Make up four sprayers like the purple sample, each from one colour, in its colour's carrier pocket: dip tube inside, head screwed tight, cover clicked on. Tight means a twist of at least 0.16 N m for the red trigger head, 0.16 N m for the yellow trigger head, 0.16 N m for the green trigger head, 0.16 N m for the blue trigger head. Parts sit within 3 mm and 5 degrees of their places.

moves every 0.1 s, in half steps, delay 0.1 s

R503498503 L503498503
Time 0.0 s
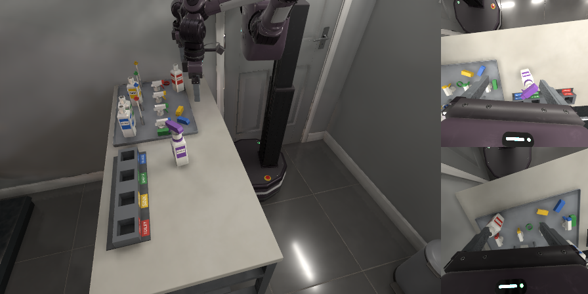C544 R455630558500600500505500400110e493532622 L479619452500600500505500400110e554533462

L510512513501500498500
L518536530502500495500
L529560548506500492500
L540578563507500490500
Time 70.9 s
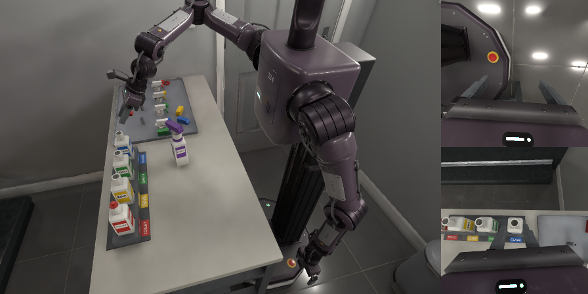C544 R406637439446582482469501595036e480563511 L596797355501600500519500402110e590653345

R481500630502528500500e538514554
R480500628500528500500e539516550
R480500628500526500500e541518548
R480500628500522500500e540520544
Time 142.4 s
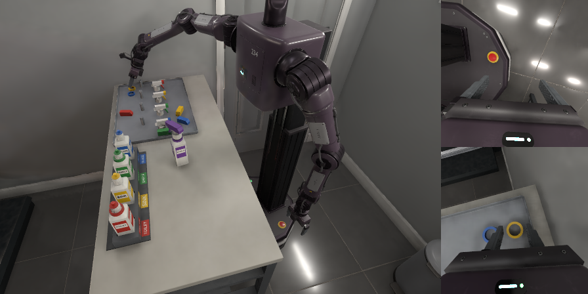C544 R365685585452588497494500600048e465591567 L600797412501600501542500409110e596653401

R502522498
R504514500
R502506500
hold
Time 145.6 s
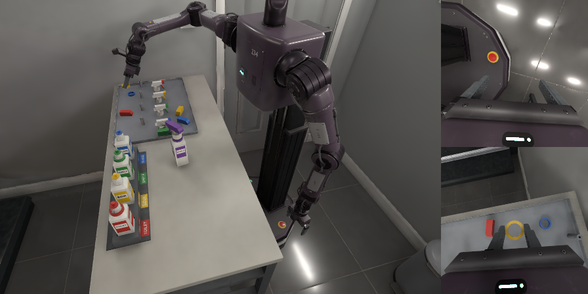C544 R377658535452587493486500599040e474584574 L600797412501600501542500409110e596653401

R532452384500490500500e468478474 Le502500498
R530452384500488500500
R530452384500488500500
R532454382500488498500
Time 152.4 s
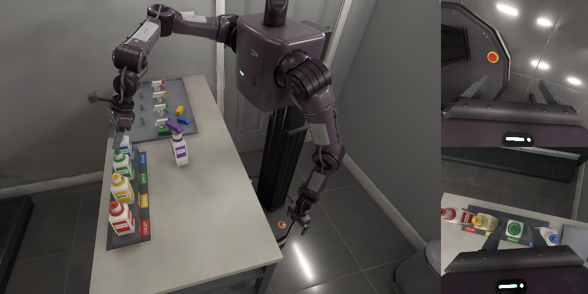C544 R406640410460589476449500586057e446569495 L600797412501600501542500409110e597653401

R470500628502512496500
R468500628504514496500
R468500628504516494500
R470502628502518494500e512502588
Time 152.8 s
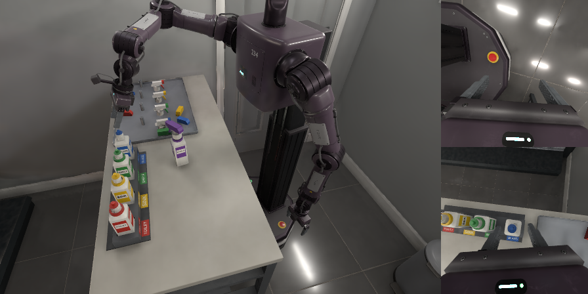C544 R400640438461590482458500591057e444569519 L600797412501600501542500409110e597653401

R470506628502520494500e518502586
R470510628504520494500
R470514626504520494500
R470520626502520494500
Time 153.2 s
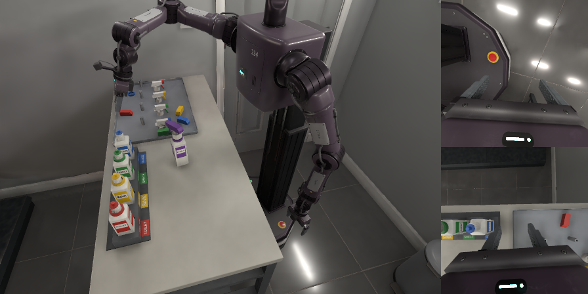C544 R393642467463592489472500596057e448571538 L600797412501600501542500409110e597653401

R472526624502520492500
R472532622502520492500
R472536620502520494500e524516544
R472540618502520496500e526514542
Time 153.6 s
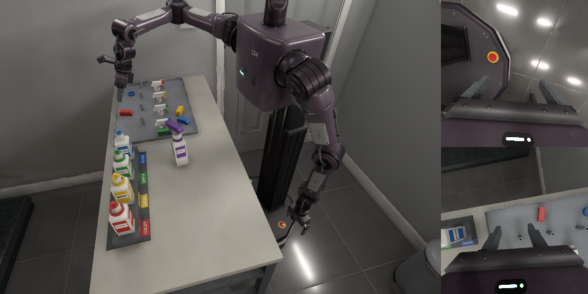C544 R386649494467594495487500599057e454575553 L600797412501600501542500409110e597653401

R474540618500518496500e524514536
R474544618500516494500
R472542616500516496500
R474544616502514496500
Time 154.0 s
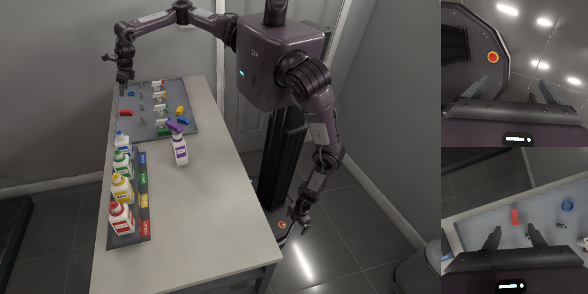C544 R379660524471596500502501600057e461580562 L600797412501600501542500409110e597653401

R474544616502512496500
R474542616500512498500
R474542614500510498500
R474544612500508498500
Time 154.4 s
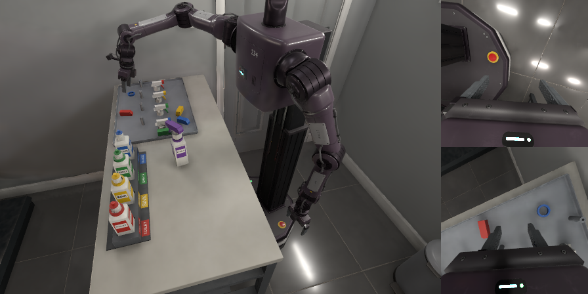C544 R373671551474597503511500599057e461584563 L600797412501600501542500409110e597653401

R476546598500506500500
R480546580500506500500
R488544550
R496538522502502500500
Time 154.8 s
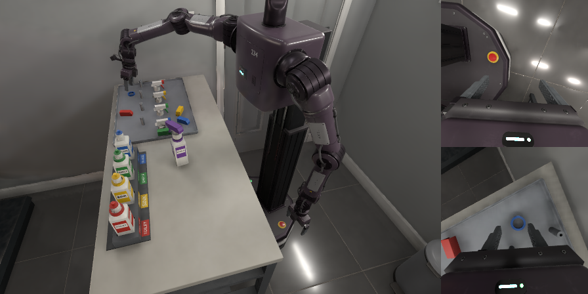C544 R369680568476597503515501599057e457588558 L600797412501600501542500409110e597653401

R502520508
hold
hold
hold
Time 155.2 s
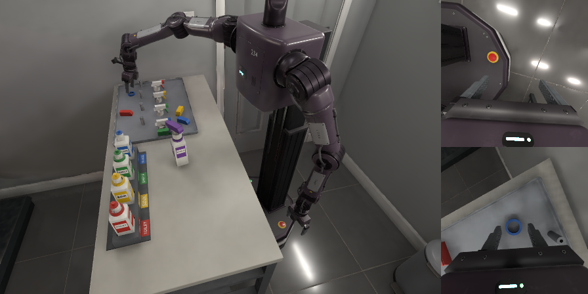C544 R369684570476597504515500599057e455591555 L600797412501600501542500409110e597653401

R502498498
hold
R502498496
R504496494
hold
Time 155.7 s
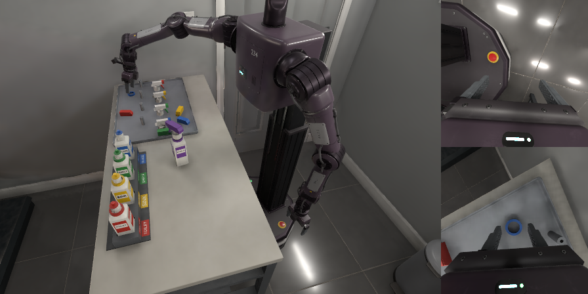C544 R369685570476597504515500599057e455591555 L600797412501600501542500409110e597653401

hold
hold
R502510498
R504520496
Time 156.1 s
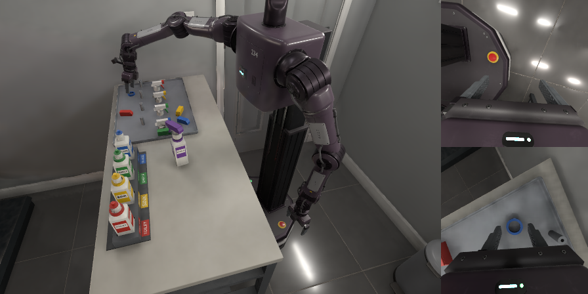C544 R369685569476597504515500599057e455592555 L600797412501600501542500409110e597653401

R504524498
R504520500498500502460
R504514498498500502460
R504506498500500500460
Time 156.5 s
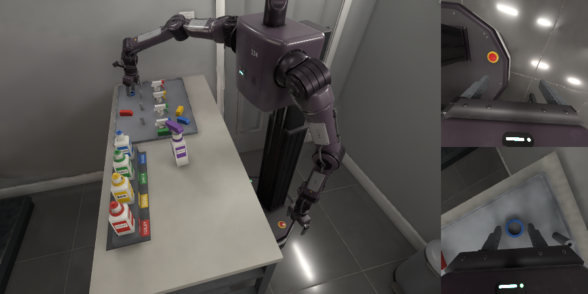C544 R369690569475597503515501599057e455594554 L600797412501600501542500409110e597653401

R502500498
R502498498500500500460
R502498500500500500490
R502498500500500500490
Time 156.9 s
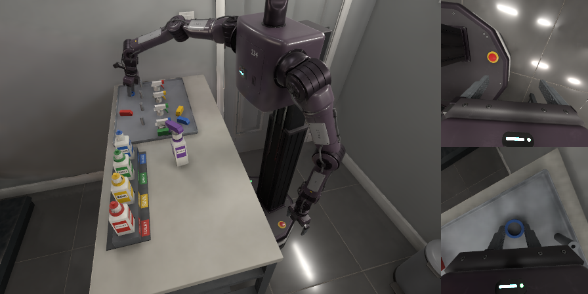C544 R369691569476597503515501599040e455594553 L600797412501600501542500409110e597653401

R502498500500500500490
hold
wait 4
R504472494
R506446486
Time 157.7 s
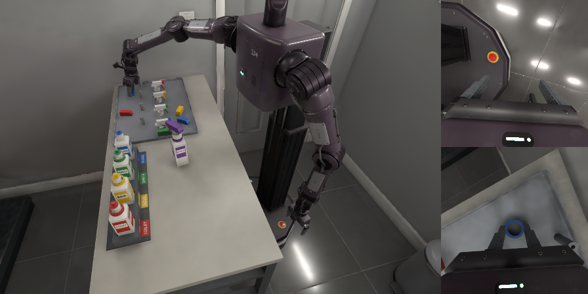C544 R369691569476597503515501599040e454595553 L600797412501600501542500409110e597653401

R514436462e516456528
R522436434502502500500
R528444408
R530454390
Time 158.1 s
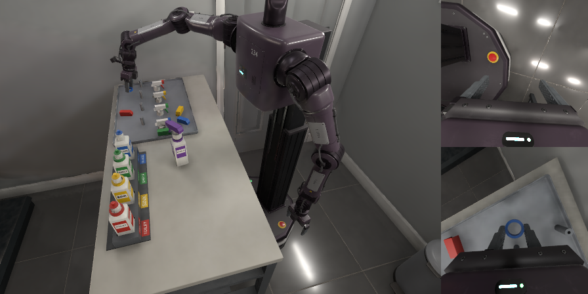C544 R371678561475597504516500599040e459586560 L600797412501600501542500409110e596653401

R530460382500502498500
R532460380
R532460380498502500500
R532462382e480484472
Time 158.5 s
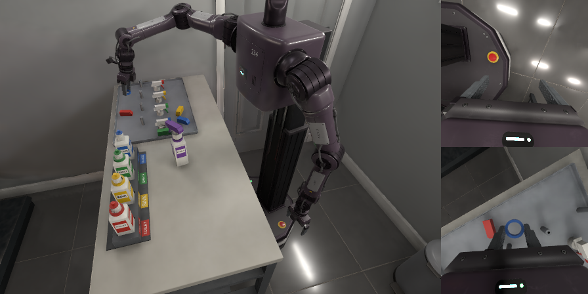C544 R377669535476597505517499599040e459583560 L600797412501600501542500409110e596653401

R532462382500502500500e474478460
R532460382500504500500
R532462382500504498500
R532462380e468474434
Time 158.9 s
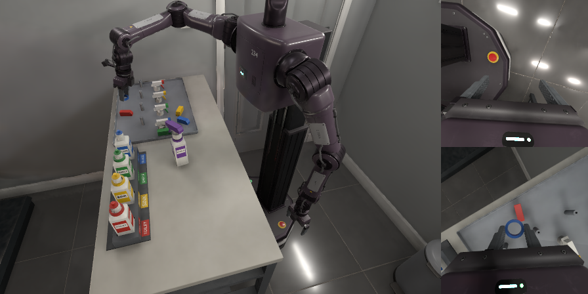C544 R383661509475597505519500598040e454579553 L600797412501600501542500409110e597653400

R534462380500502500500e472454424
R534462382500504500500e478438412
R532460384e486434404
R532460382500502500500e492444400
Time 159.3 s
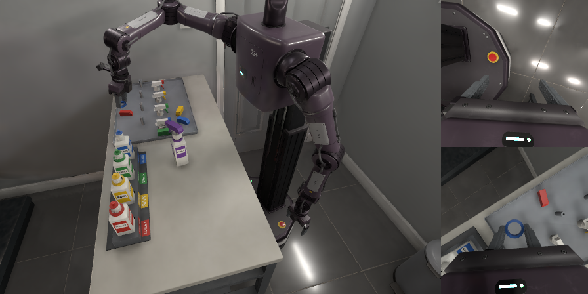C544 R389653482476597505522500598040e448569536 L600797412501600501542500409110e597653401

R532462384e498458398
R532462384e504468396
R530464386500502500500e512472394
R530468390e516484396
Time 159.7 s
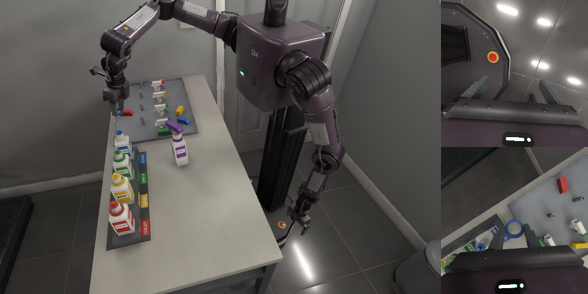C544 R396644456476597506523500597040e447559514 L600797412501600501542500409110e596653401

R526484406e516498412
R522500428498500500500
R512518460
R504532488
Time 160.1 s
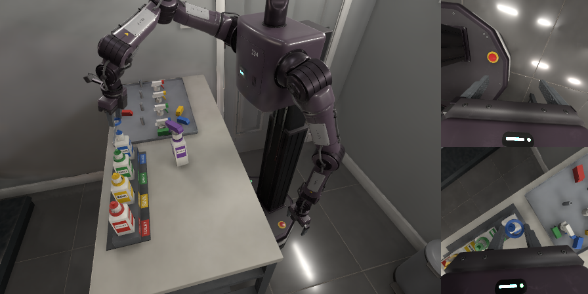C544 R401641434476597506524500597040e450557495 L600797412501600501542500409110e596653401

R500524502
hold
hold
hold
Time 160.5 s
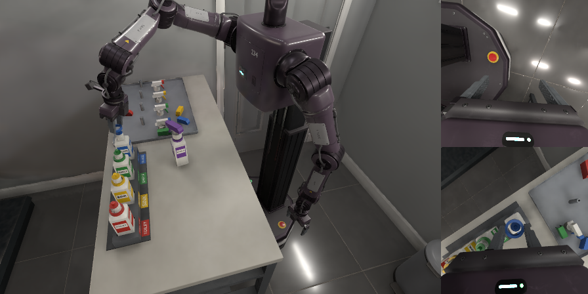C544 R401645432476597506524500597040e450560493 L600797412501600501542500409110e596653401

hold
hold
hold
R500500506
hold
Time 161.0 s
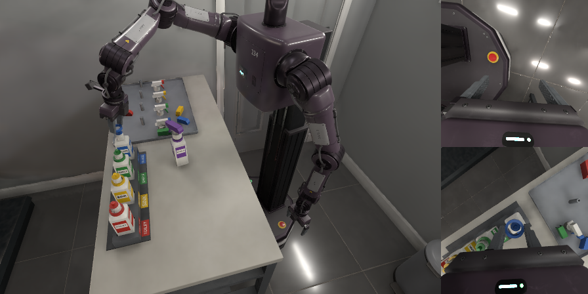C544 R401645432476597506524500597040e450560493 L600797412501600501542500409110e596653401

hold
R502498504
hold
R502500502
R502508502
